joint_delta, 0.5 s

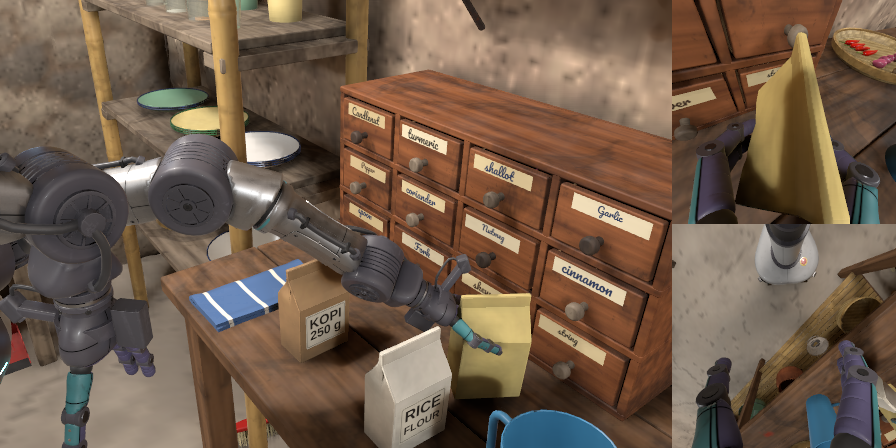R joints 154 10 50 102 -27 -70 -35, 272 -36 1011, 0 0 -100, 0 100 0, 83, tips 0 -50 96, 8 49 97, -8 49 97. L joints 110 6 -11 58 -32 6 133, 580 284 878, 83 15 -54, 21 -98 4, 48, tips 0 33 96, 8 -26 97, -8 -28 96. Torso joints 245. Camera 498 -345 1349, -15 87 -47, 99 17 0

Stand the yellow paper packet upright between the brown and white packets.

R500500500501500500500500 L563468462605531543500485t500495500i500504499m500504499
